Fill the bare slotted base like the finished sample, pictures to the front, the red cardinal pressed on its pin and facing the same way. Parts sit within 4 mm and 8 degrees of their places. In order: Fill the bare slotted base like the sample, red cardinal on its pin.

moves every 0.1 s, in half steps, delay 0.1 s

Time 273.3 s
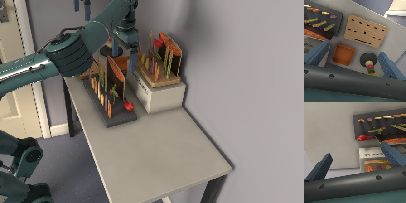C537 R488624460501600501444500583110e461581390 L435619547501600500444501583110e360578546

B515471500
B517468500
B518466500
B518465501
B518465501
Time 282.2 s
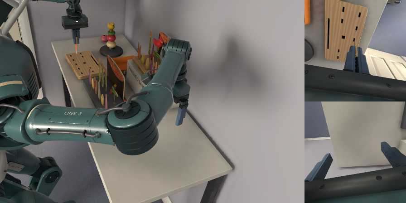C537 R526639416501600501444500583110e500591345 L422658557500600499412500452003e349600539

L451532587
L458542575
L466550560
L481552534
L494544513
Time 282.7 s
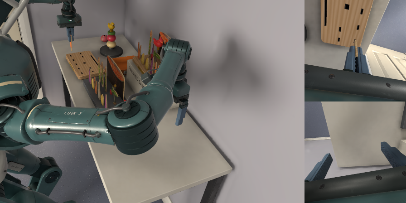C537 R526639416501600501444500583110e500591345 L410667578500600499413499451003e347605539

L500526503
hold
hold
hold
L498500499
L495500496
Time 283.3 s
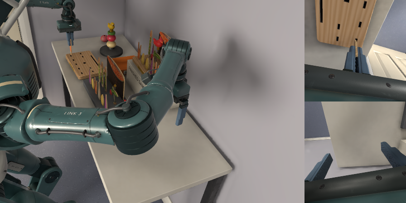C537 R526639416501600501444500583110e500591345 L409674580500600499413500451003e347607540

L495502496
L498504499
L500506500
L500508500
L500508500
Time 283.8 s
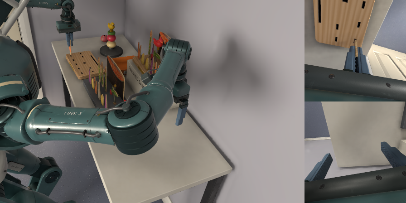C537 R526639416501600501444500583110e500591345 L409674579500600499413500451003e347607539

L500510500
L500510500
L500512500
L500512500
L500510500
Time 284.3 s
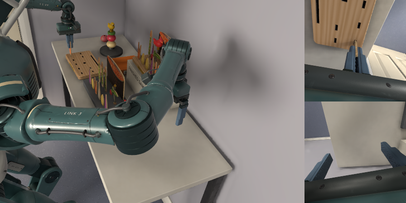C537 R526639416501600501444500583110e500591345 L409677579500600499413499451003e347608540

L500510500
L500512500
L500512500
L500510500
L500508500
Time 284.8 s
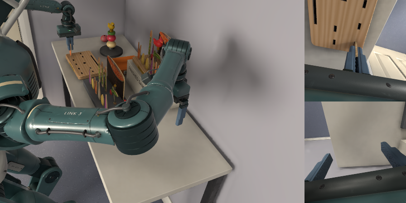C537 R526639416501600501444500583110e500591345 L409680579500600499413500451003e347608540

hold
hold
hold
L500500500500500500517
hold
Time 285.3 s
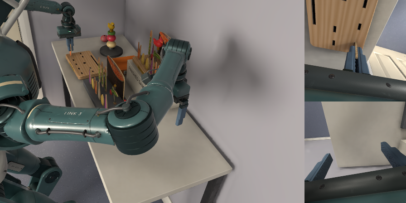C537 R526639416501600501444500583110e500591345 L409681579500600499413500451003e348608540

hold
hold
hold
hold
L500472500
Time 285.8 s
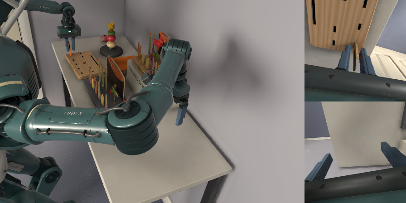C537 R526639416501600501444500583110e500591345 L409681579500600499413500451020e348609540

L500444500
L503428497
L505430488
L520438465
L535448438
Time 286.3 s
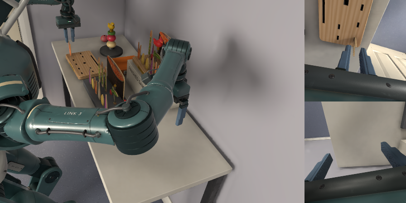C537 R526639416501600501444500583110e500591345 L409666577500600500413500451020e346606539

L548464420
L553476411
L555484407500502500500
L556488405e531478503
L555494407e537472503
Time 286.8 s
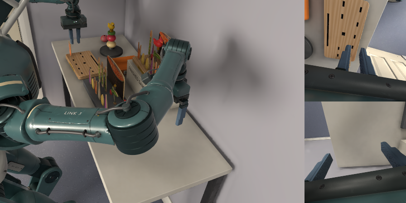C537 R526639416501600501444500583110e500591345 L423658555500600500412500452020e349603539

L556496405
L555498407
L556500405
L556500405
L555502407500502500500e572476494
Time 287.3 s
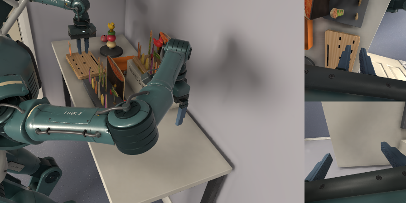C537 R526639416501600501444500583110e500591345 L437657529500600500412500452020e362597540

L555504407e579474489
L556504408e578480486
L555508407e584486480
L555512407498502499500e586488474
L556516408e589492468
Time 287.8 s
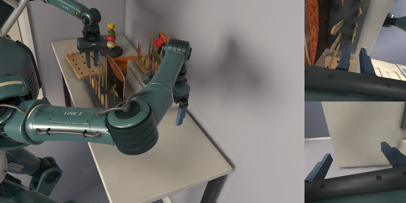C537 R526639416501600501444500583110e500591345 L452659504499600500412499453020e384591537

L553522411e587498464
L547538419
L542550430
L527552457
L513546479498502499500
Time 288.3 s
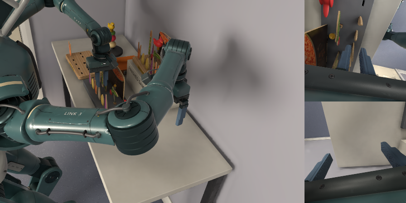C537 R526639416501600501444500583110e500591345 L465668482500600500411500454020e406592527

L502528494
hold
hold
hold
hold
L502520501500498500500
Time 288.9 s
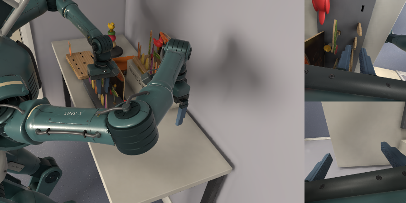C537 R526639416501600501444500583110e500591345 L466673481500600499411500454020e410596526

L502542501500496500500
L500550500
L500542500
L500524500
L500508500
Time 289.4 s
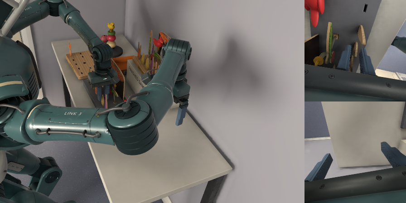C537 R526639416501600501444500583110e500591345 L466683481500600499412500453020e412601526

hold
L500500500500500500480
hold
hold
hold
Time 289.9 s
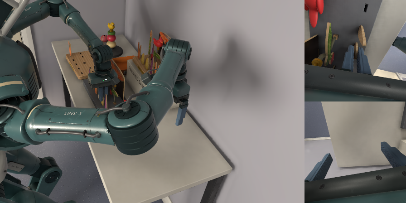C537 R526639416501600501444500583110e500591345 L466683481500600499412500453004e412601526

hold
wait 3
L502474501
L502446501e491466498
L500418503
L496402505
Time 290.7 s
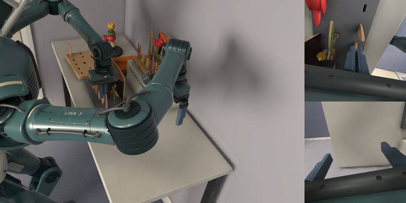C537 R526639416501600501444500583110e500591345 L466678481500600499412500453003e411598526

L491394513
L485398524
L476418540
L467444556
L454472574502498501500e430492529
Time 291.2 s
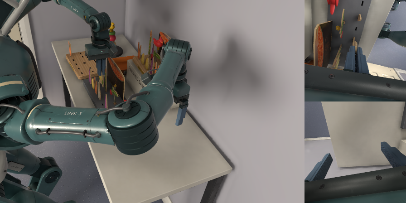C537 R526639416501600501444500583110e500591345 L463652486500600499412500453003e401587528

L447494589e419504533
L443508593e416518533
L444514595e416526530
L444516595e418528524
L444520595500498500500e420530518
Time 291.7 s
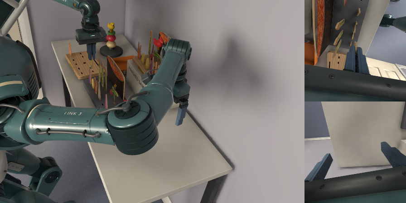C537 R526639416501600501444500583110e500591345 L449650509500600500412500452003e379589537

L444522595
L446524596
L446526596
L444526595
L445526593
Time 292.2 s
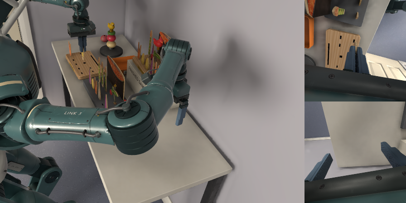C537 R526639416501600501444500583110e500591345 L434656535501600499413500451003e359598540

L447528592502498501500
L447534592e463514494
L448538590
L456546578500500500500
L462558565
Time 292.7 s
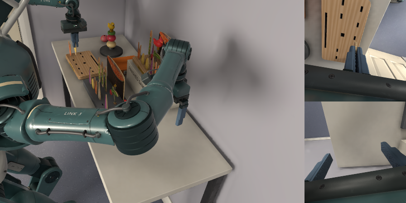C537 R526639416501600501444500583110e500591345 L420664560500600500413500451003e348604539

L478556537
L491546513
L497528503
hold
hold
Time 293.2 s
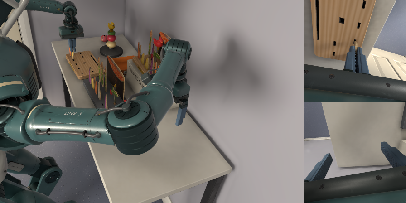C537 R526639416501600501444500583110e500591345 L414677569500600500413500451003e347608540

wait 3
L501502498
L501504498
L501508498
L501510498
L500510500
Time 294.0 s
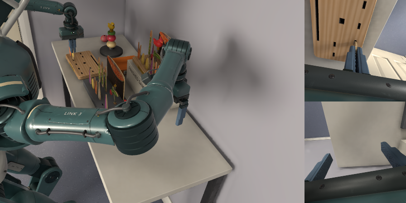C537 R526639416501600501444500583110e500591345 L414678569500600500413500451003e347608540

L500510500
L500510500
L500510500
L500510500
L500510500
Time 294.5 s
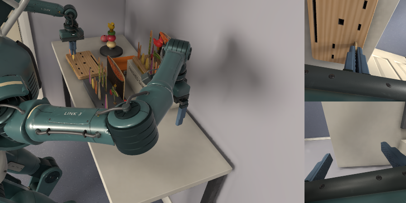C537 R526639416501600501444500583110e500591345 L414681569500600500413500451003e348609540

L500512500
L500512500
L500510500
L500510500
L500512500
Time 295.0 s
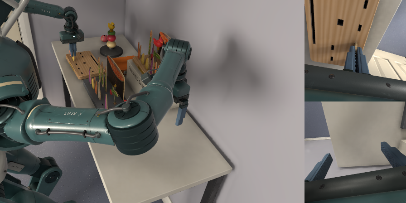C537 R526639416501600501444500583110e500591345 L415683569500600500413500451003e348610540

hold
hold
L500506500
L500502500500500500517
L500500500
hold
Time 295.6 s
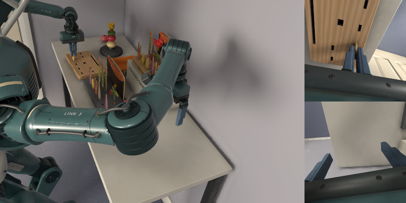C537 R526639416501600501444500583110e500591345 L415683569500600500413500451011e348610540

hold
hold
hold
L500478500
L500454500
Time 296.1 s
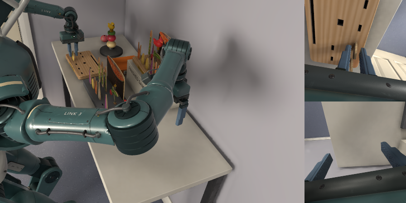C537 R526639416501600501444500583110e500591345 L414683569500600500413500451020e348610540

L504438493
L510432482
L527436460e504474498
L542444436
L552454418500502500500
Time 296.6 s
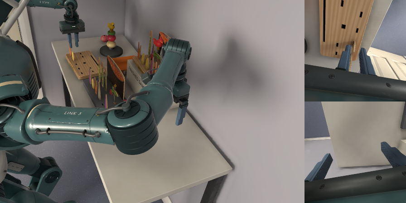C537 R526639416501600501444500583110e500591345 L418666563500600500413500451020e347606539

L555462413
L556470411
L558476410499502502500
L559488408e560472502
L558500410500502500500e565472498
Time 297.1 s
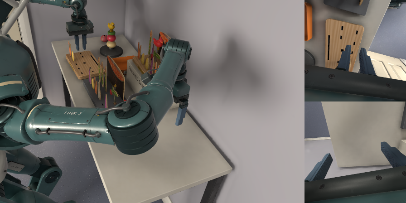C537 R526639416501600501444500583110e500591345 L433657539499600500412500452020e357600540

L555514415
L549528423498502499500
L533538447
L518538470
L506524490
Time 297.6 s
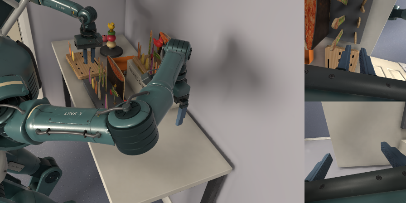C537 R526639416501600501444500583110e500591345 L445664520499600500412499453020e374596540

hold
hold
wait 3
L500500503
hold
hold
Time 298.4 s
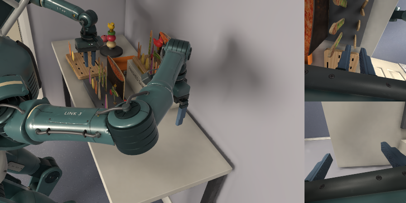C537 R526639416501600501444500583110e500591345 L446665519500600500412500453020e375597540

hold
L499522502
L500544503
L500554503
L500546500
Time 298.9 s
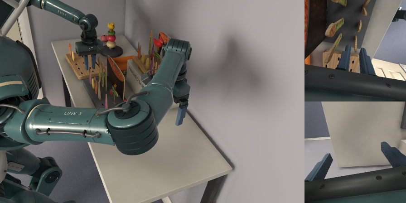C537 R526639416501600501444500583110e500591345 L446671520500600500412500453020e376599540

L500528500
hold
L500500500
L500498500500500500480
hold
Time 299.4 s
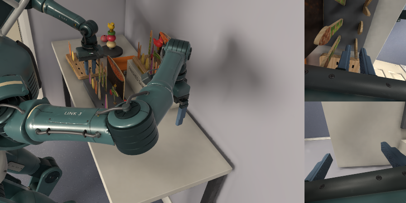C537 R526639416501600501444500583110e500591345 L446676520500600500412500453020e377602541

hold
hold
hold
hold
L501476498e497484497
L499454502e493476496
